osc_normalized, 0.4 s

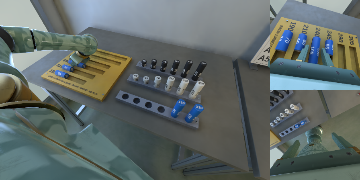R 399 -100 354, 0 0 -100, 0 -100 0, 110. L 363 657 35, -18 69 -70, 97 25 -1, 42. Base. Head 38 52. Camera 146 46 465, 49 38 -79, 61 -79 0

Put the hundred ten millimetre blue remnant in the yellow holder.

[0.000, 0.000, 0.000, 0.000, 0.000, 0.000, -1.00, 0.033, -0.310, 0.202, -0.306, -0.085, -0.001, -0.02, 0.000, 0.000, 0.000, 0.000, 0.000]
